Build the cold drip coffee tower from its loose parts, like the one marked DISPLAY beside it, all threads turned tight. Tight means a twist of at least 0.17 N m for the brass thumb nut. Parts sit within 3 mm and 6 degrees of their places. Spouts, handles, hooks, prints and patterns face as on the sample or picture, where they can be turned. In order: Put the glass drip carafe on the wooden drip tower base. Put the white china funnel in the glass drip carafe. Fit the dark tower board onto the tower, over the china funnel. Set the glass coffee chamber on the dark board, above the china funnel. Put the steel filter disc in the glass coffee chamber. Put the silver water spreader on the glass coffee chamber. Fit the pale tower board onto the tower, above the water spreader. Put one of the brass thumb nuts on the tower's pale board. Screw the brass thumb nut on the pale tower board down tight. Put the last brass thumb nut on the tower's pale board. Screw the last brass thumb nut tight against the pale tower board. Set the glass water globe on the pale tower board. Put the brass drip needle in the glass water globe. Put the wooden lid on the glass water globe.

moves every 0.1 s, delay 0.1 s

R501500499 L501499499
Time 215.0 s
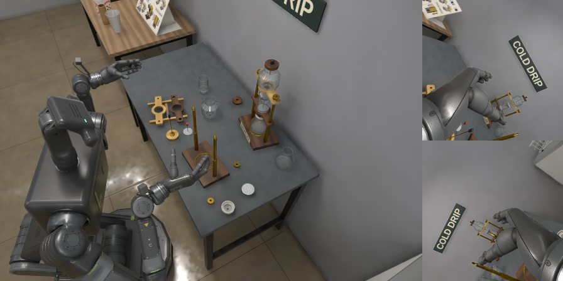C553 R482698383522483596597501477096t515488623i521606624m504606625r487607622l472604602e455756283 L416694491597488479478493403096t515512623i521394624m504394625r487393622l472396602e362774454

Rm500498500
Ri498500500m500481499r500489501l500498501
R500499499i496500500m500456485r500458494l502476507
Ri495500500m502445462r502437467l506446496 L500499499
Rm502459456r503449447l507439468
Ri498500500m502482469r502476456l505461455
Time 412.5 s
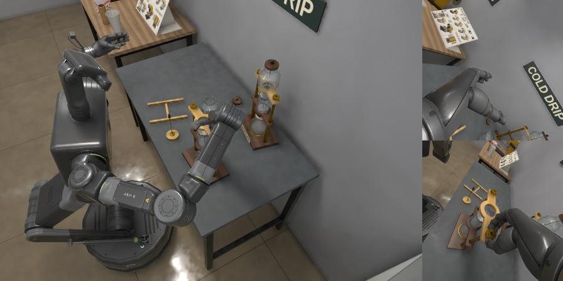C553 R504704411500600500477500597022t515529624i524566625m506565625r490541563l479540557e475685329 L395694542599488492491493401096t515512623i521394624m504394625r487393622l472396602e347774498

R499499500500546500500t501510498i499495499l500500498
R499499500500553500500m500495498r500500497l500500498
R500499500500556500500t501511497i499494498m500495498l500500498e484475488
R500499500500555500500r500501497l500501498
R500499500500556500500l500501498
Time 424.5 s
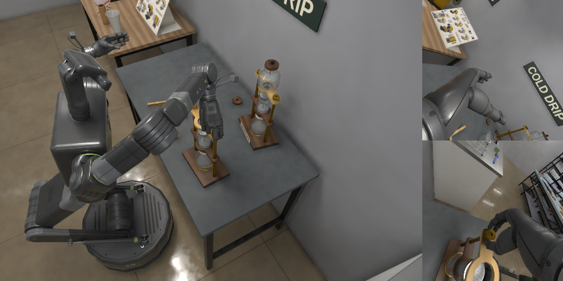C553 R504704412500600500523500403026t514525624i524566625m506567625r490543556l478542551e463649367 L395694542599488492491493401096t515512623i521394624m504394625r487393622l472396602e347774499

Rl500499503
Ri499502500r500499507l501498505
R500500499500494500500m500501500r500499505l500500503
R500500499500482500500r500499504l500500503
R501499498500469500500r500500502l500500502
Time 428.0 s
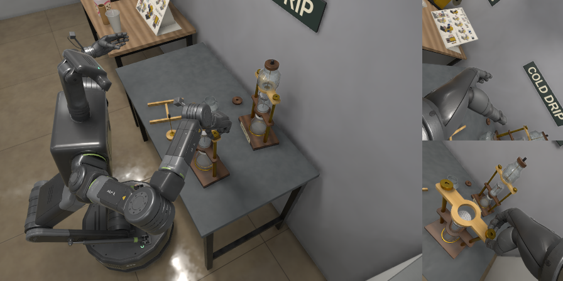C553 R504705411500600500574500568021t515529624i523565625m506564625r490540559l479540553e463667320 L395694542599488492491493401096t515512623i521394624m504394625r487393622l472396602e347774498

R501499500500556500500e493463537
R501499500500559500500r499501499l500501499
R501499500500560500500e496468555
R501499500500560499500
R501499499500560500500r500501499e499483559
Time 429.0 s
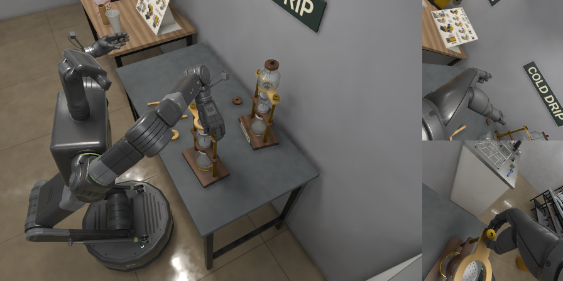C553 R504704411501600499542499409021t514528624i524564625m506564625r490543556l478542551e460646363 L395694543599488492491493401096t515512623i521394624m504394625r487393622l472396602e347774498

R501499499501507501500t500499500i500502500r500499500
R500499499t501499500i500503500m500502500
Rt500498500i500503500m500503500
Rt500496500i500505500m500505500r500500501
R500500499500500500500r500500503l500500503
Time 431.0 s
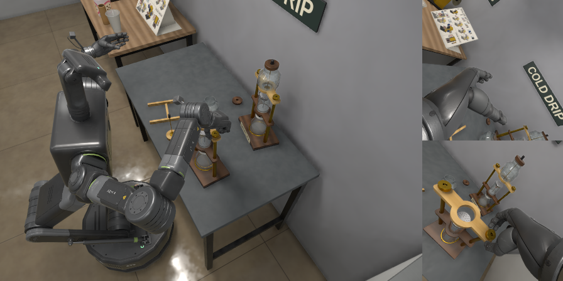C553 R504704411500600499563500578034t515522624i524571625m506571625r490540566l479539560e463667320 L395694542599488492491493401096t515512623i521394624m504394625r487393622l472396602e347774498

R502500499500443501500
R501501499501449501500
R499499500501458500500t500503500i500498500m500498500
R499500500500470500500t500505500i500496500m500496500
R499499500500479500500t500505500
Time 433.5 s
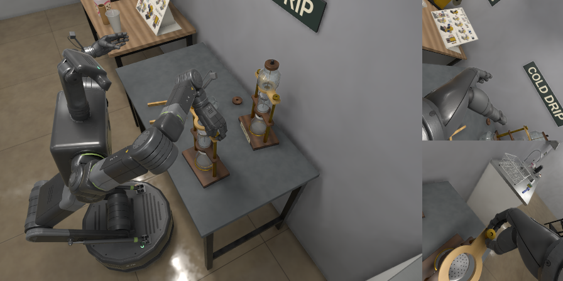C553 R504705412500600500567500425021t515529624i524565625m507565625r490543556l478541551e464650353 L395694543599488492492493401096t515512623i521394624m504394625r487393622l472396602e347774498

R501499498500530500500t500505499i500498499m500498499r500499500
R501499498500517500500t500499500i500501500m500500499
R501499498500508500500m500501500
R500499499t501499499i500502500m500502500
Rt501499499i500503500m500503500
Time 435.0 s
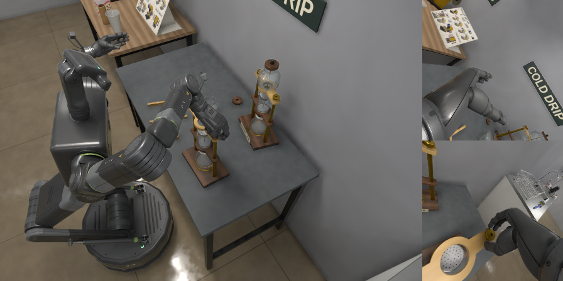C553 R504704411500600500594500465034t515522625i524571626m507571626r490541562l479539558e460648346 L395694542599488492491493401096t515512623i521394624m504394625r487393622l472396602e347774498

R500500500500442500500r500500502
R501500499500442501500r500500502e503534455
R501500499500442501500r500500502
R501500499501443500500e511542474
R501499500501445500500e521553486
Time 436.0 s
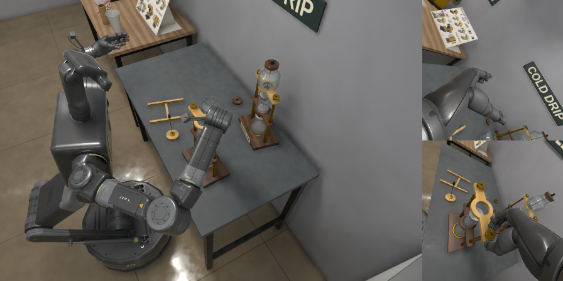C553 R504704411500600499503501600034t515522625i524571626m507571626r490541566l479539559e472683323 L396694542599488492491493401096t515512623i521394624m504394625r487393622l472396602e347774499

R500500499500479500500t500506500
Rt500503499i500497499m500498499
Rt500506499i499496499m500497499r500500499l500500499
R500499499500503500500t501511497i499493498m499495498r500500497l501500497
R500499499500508500500t501513497i499492498m499494498e496495494
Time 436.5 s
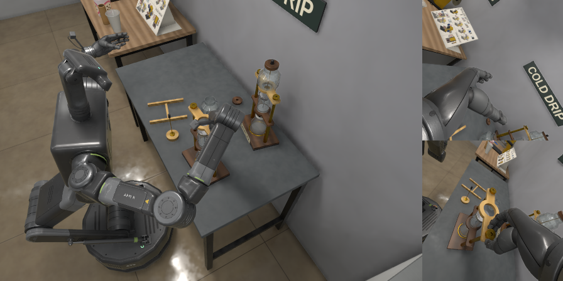C553 R504705411500600500479500598023t515528624i524565626m507566625r490541565l478539559e475686328 L395694542599488492491493401096t515512623i521394624m504394625r487393622l472396602e347774499

R500499499500517500500r500500497
R500499500500526500500t500513497i499492498r500500497l501500497
R500499500500537500500
R500499500500546499500t501512497r500500497e484483481
R500499500500550499500t502511497i498493498r500500497l500500498
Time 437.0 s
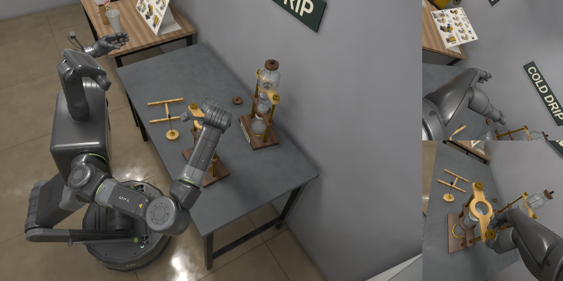C553 R504705411499600499522501598020t514529624i525564625m506564625r490540560l479539555e472683323 L395694542599488492491493401096t515512623i521394624m504394625r487393622l472396602e347774498

R500499500500551500500t502510497i498494498m501497499
R501499500500551500500t502508498i498495499r499501498l500501498e492472507
R501499500500550500500m500498500
R500499499500543500500t502510498l500501499
R501499499501535500500i499494498m500497499r500501499l500501499
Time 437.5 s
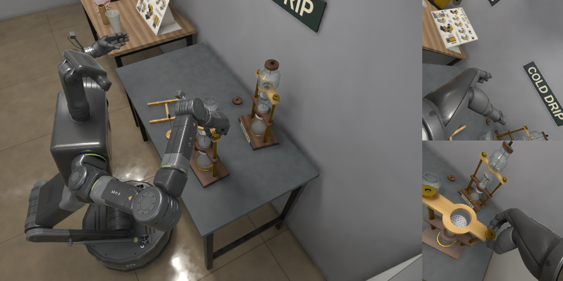C553 R504705411500600499588501547021t514529624i524564626m506565625r490541557l479540552e466671322 L395694542599488492491493401096t515512623i521394624m504394625r487393622l472396602e347774499

R501499499500521500500t502508498
R501499499500508500500t502507498i499495498m500498499r500502499l500501499
Rt502506499i499496499m500499500r500501500l500501500
Rt502508498l500500501
Rt502510498i499495499m500498499
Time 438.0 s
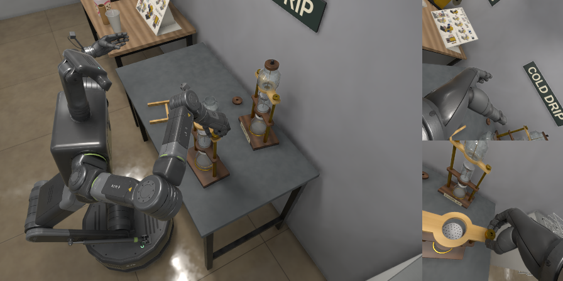C553 R504705411500600500597500524022t515528625i524564625m506565625r490543557l478542551e467666327 L395694542599488492491493401096t515512623i521394624m504394625r487393622l472396602e347774499

R500499499500502500500t502513496i499493498m500496498
R500499499500507500500t502517495i499491497m500494497
R501499500500511500500t502517495i499490497m500494498l500501499e499491509
R501499500500515500500t502517495m500493498r500501499
R501499499500517500500t503518495
R501499499500519500500t504520494i497489497m499492497
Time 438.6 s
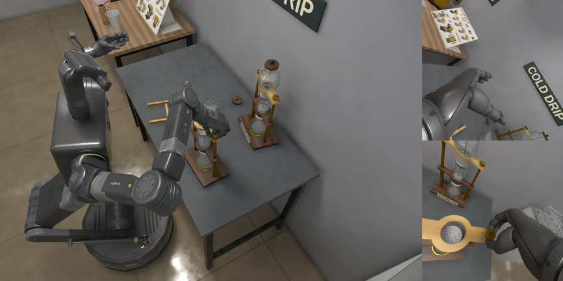C553 R504705411500600500599500511020t514529624i525563625m506564625r490543557l478542551e467663330 L395694542599488492491493401096t515512623i521394624m504394625r487393622l472396602e347774499

R501499499500519500500
R500499499500518500500t505522493
R500499499500518500500t505523492i498489496m500492497
R501499499500519500500t506525491i498487495m500491496
R501499499499519500500e499490518
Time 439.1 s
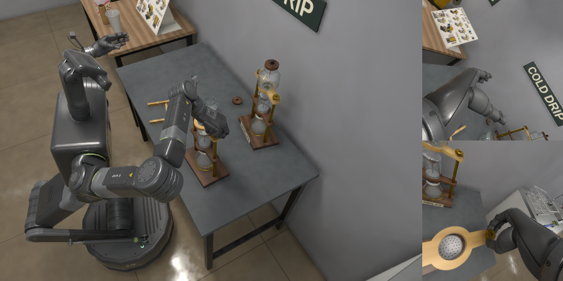C553 R504705412500600500598500479019t514529624i524563626m506564625r490543556l478542551e467660338 L395694543599488492491493401096t515512623i521394624m504394625r487393622l472396602e347774499

R500499499499518500500
R500499498500518500500i498488496e498491517
R501499498500519500500e495488517
R500499498500519500500e491483519
R500499498500518500500e490483520
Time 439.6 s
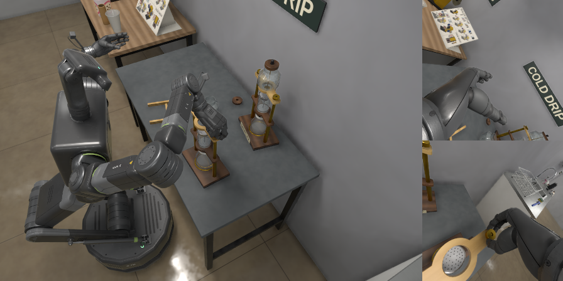C553 R504705412500600500586500449019t512529624i524563625m506564625r490543556l478542551e466655347 L395694543599488492491493401096t515512623i521394624m504394625r487393622l472396602e347774498

R500499498500518500500t509524491m500490496
R500499498500519500500e494491519
R500499498500519500500t511524492e492489521
R500499498500519500500
R500499498500519500500e497495518
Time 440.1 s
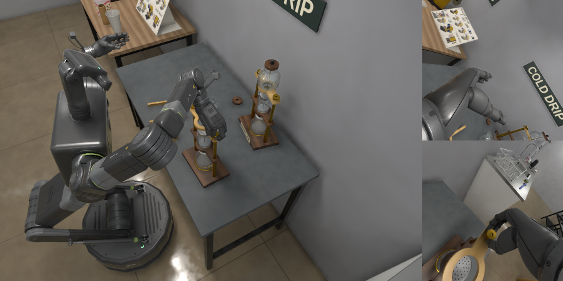C553 R504705412500600500566500425019t511530624i525562625m507565625r490543556l478542551e462649356 L395694543599488492491493401096t515512623i521394624m504394625r487393622l472396602e347774499

R500499498500519501500t513525491i497488496m499488495
R499499498500517501500
R499499498500515500500
R499499497500511500500
hold
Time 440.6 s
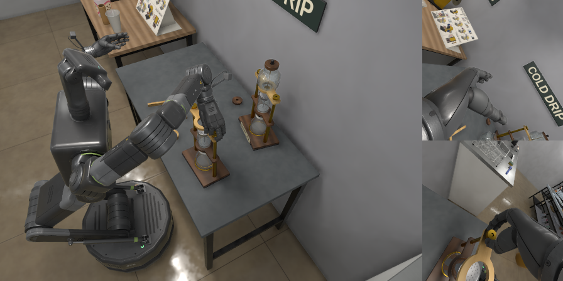C553 R505705412500600500542500409018t517530624i524560625m506565625r490543556l478542551e462648363 L396695543599489492491493401096t515512623i521394624m504394625r487393622l472396602e347774498

Rt498519493i498492497m499487495
Rt492514495i499493498
Rt491507498i499493498
Rt494506498
R499497501t493500501i499497499m500493498r500499502l501499501
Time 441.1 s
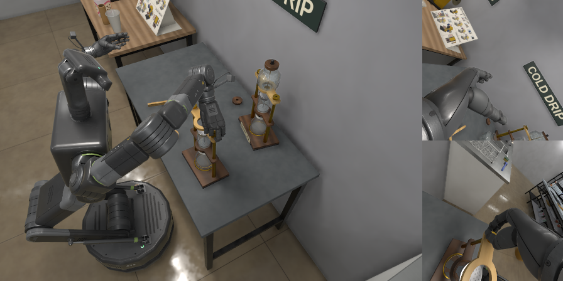C553 R505705411501600500536500407000t527547619i523556624m505562624r490543556l478542551e463648364 L396694542599489492491493401096t515512623i521394624m504394625r487393622l472396602e347774498

R502496501t492490504i500503501m501498500r500499503l501498505
R505494501t490480505i501512501m501506501r500498508
R506495501t490484504i501507501m501502500r500498507
R506497500t490480503i501509501m500507501l500500502
R506498499t495484500i500510500m500510500r500499503l500500502
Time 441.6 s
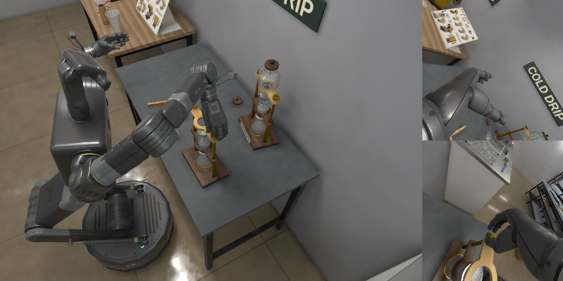C553 R507703412500600500537500407019t517530624i524565625m507565625r490541564l478540556e463649365 L395694543599488492491493401096t515512623i521394624m504394625r487393622l472396602e347774498

Rt499487500i500512500m500512500
Rt501493500l500500502
Rt501498500
R500499499
Rl501499501
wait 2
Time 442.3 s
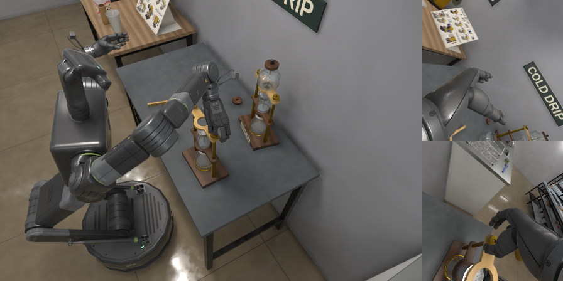C553 R509702411500600500537500407046t515516624i524577625m507577625r490540566l479539559e463649365 L395694543599488492491493401096t515512623i521394624m504394625r487393622l472396602e347774498

hold
R500499498
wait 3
R498500499500494500500t500501500i500499500m500499500
R495502499500488500500t500503500i500498500m500497500
R493502499500484500500t501506500i500497500
R493502499500484500500t500502500i500498500e495495487
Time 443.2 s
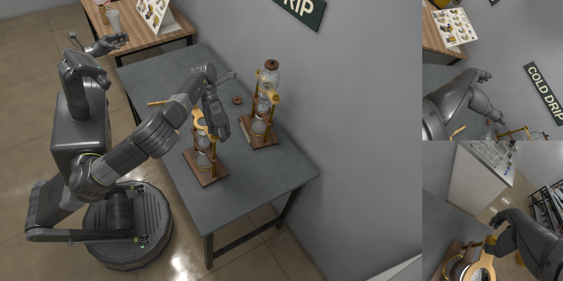C553 R508703411500600500544500410044t515517624i524576625m507576625r490540566l479539559e463649363 L395694543599488492491493401096t515512623i521394624m504394625r487393622l472396602e347774498

R493502499500484500500t500503500i500498500m500498500e495495486
R493502499500484500500t501510498i499494499m500494499r500501498l500500498e496497486
R494501499500484500500t500501500i500499500m500499500r500501500l500500501e497498484
R494502499500485501500t500508499i500496500m500496499r500500499l500500499
R496501498500490500500t499497501i500501501m500501501r500500501l500500501
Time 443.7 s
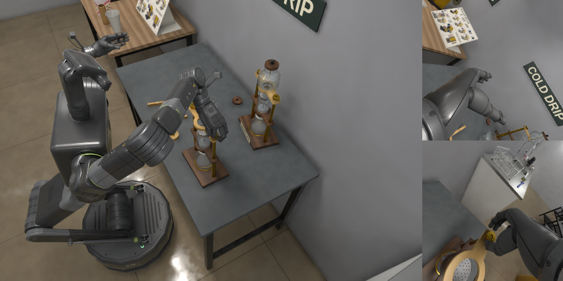C553 R504704411500600499567499426031t516525624i523571625m507571625r490540565l479539559e461647356 L395694543599488492491493401096t515512623i521394624m504394625r487393622l472396602e347774498

hold
Ri500501500
Rt500502500i500496500m500497500
Rt500506500i500492500m500491500
Ri500494500m500492500
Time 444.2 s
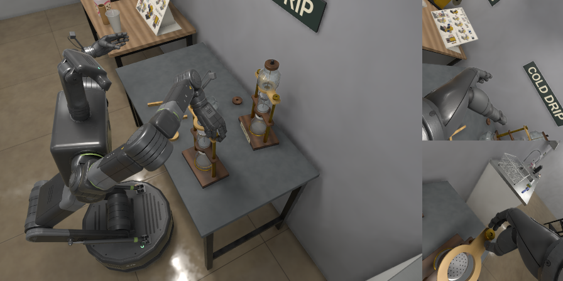C553 R503704411500600499574499432033t515523625i523571626m507571626r490540566l479539560e461647353 L395694543599488492491493401096t515512623i521394624m504394625r487393622l472396602e347774498

Rt500505500i500494500m500494500
Rt500501499i500498499m500498499
Rt501510497i499494498m499495497r500500499l500500499
Rt502519494i499490497m499491496r500500497l500500497
Rt502524492i498487496m499488495l501500497
Rr500500497
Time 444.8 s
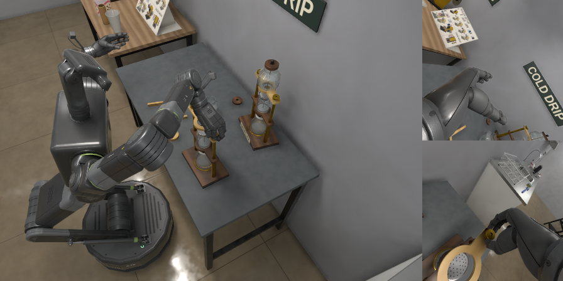C553 R503704411500600499574499432020t515528624i524564625m506564625r490540565l479539558e461647353 L395694543599488492491493401096t515512623i521394624m504394625r487393622l472396602e347774498

R500499499500501500500r500500497l501501498
R500499499500502500500l500500498
R500499499501505501500r500500497l500500498
R500499499501507500500r499500497l500500498
R500499499500508500500
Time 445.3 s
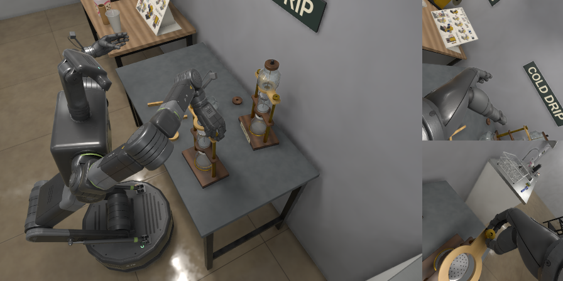C553 R503704411500600499572499431019t514529624i524564625m506563625r491540561l479540555e461647354 L395694543599488492491493401096t515512623i521394624m504394625r487393622l472396602e347774498

R500499499500509500500t504523492r500501497l500501498
R500499499500512500500
R500499499500515500500
R499499498500516500500t507523492r499501499l500501499
R499499498500516500500
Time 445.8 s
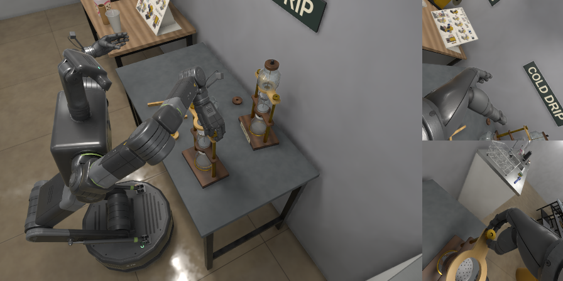C553 R503704411500600500560500420019t511529624i524563625m506564625r490541557l479540552e462647359 L395694543599488492491493401096t515512623i521394624m504394625r487393622l472396602e347774498

R499499498500516500500e500500513
R500499499500516500500t510523492i498488496r500502499
R501499499500516500500
R501499499500516500500
R501499499500514500500
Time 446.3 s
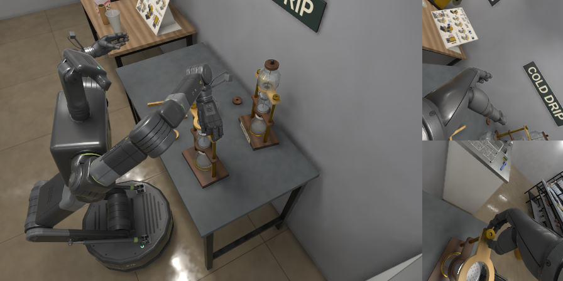C553 R503704411500600499533499406018t510530623i525563625m506562625r490543556l478541551e462648365 L395694542599488492491493401096t515512623i521394624m504394625r487393622l472396602e347774498

R501499499500511500500t513523493i497488496
R501499499501507500500
Rt515523492i497487496
hold
Rt516524492
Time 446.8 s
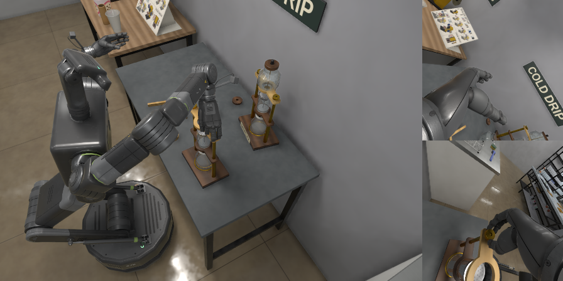C553 R503704411500600500518500402018t509530623i525563625m506562625r490543556l478541551e463649367 L395694542599488492491493401096t515512623i521394624m504394625r487393622l472396602e347774498

hold
Rt505513497i498493498m500495498
Rt494501499i500501500m500499500
Rt494500499m500501500
Rt496499499i500502500
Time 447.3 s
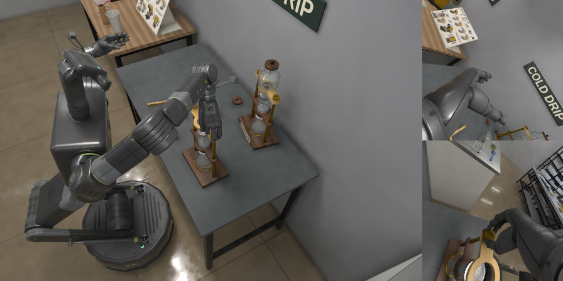C553 R503704411500600500518500402021t512528624i525564626m506564625r490543556l478541551e463649367 L395694543599488492491493401096t515512623i521394624m504394625r487393622l472396602e347774498

Rt498499500i500502500m500502500
Rt499498500i500503500m500502500
Rt502494500i500508500m500508500r500498503l500499502
Rt504495500i499506500m500507500r500499503l501498505
Rr500498507l500499504
Rt503499501r500500504
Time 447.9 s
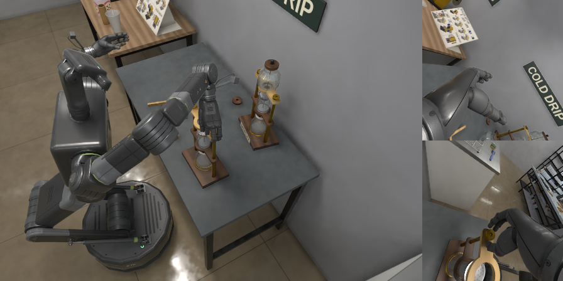C553 R503704411500600500518500402034t511522624i525571626m506571625r490542558l478540553e463649367 L395694543599488492491493401096t515512623i521394624m504394625r487393622l472396602e347774498

Rm501500500r500500502l500500502
Rr500500502
Rt501500500
Rr500500502l500500502
Rr500500502
hold
Rr500499501l501500501 Li499500500m500507500r500502500
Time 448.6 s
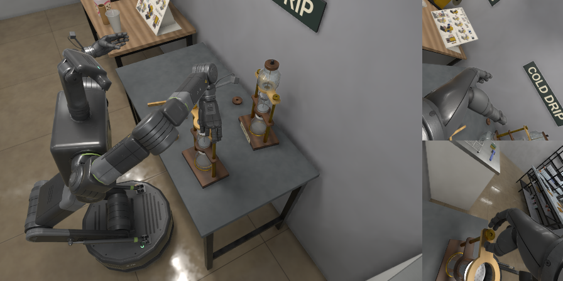C553 R503704411500600500518500402036t515521625i524572626m507572625r490541565l478540558e463649367 L395694542599488492491493401096t515512623i521394624m504394625r487393622l472396602e347774498

Rr500499501 Li497500500m500533494r500520501l501508504
Li495500500m501555473r501551487l503537506
Rl500499501 Li495500500m502551457r502562458l507561486
Lm502528461r502542447l506554460
Lm501509478r502516462l505527456
